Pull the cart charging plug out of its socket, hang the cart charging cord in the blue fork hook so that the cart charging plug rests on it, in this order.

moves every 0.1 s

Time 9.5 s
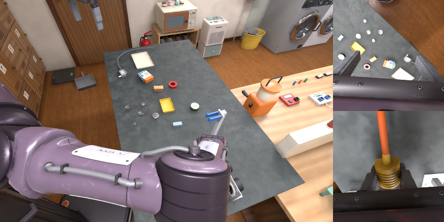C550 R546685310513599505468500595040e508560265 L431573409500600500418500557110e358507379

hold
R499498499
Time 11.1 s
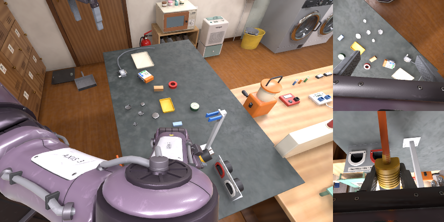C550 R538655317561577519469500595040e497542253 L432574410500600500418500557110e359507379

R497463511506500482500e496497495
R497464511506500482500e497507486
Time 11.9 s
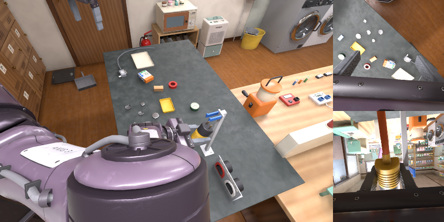C550 R537623327591529529470500595040e495535257 L432574410500600500418500557110e359507379

R495467510505500484500
R496473507505500487500
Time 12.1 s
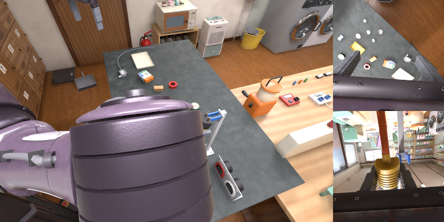C550 R536616329594517529470500595040e495531264 L431574410500600500418500557110e359507379

R497482504503500491500
R498490502
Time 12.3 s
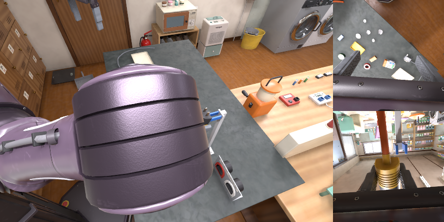C550 R535612331595510530470500595040e495530267 L432574410500600500418500557110e359507379

hold
hold
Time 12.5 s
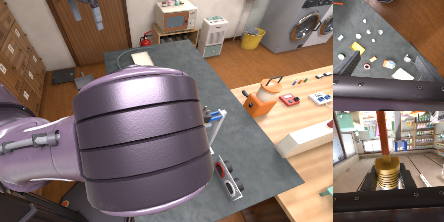C550 R536611331595509530470500595040e495530267 L432574410500600500418500557110e359507379

hold
hold
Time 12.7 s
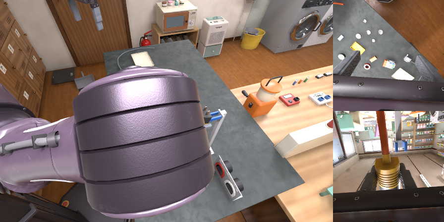C550 R536611331595509530470500595040e495530267 L432574409500600500418500558110e359507379

hold
R499499500
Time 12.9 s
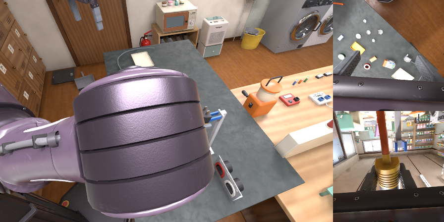C550 R536611331595509530470500595040e495530267 L432574410500600500418500557110e359507379

R501501500
hold
